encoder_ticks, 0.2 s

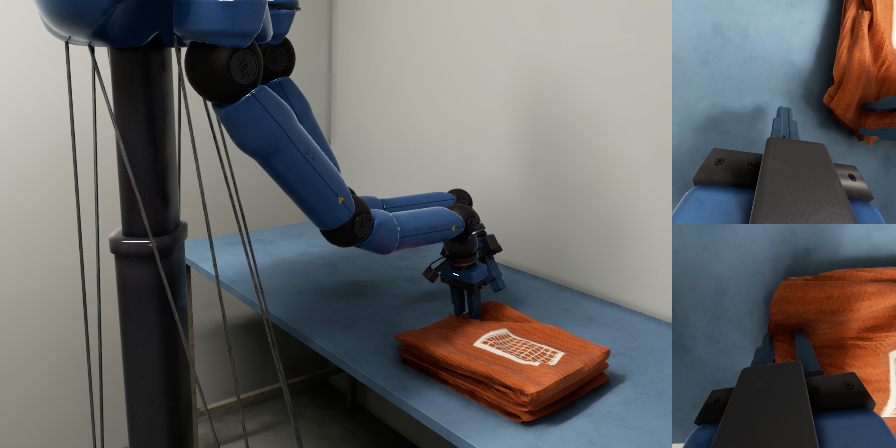R joints -43 35 52 0 -74 -1, 523 200 854, 16 16 -97, 70 -71 0, 32. L joints 25 20 72 36 -81 -73, 611 320 874, 43 -44 -79, -72 -70 0, 0. Torso joints 734. Base. Camera 299 -1233 1435, -5 96 -26, 100 5 1
1558,2451,2637,2052,1208,2032,32,2334,2279,2873,2461,1131,1218,0,734,0,0,2048

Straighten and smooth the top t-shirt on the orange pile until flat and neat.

1558,2452,2632,2052,1211,2032,32,2334,2280,2872,2461,1131,1218,0,734,0,0,2048
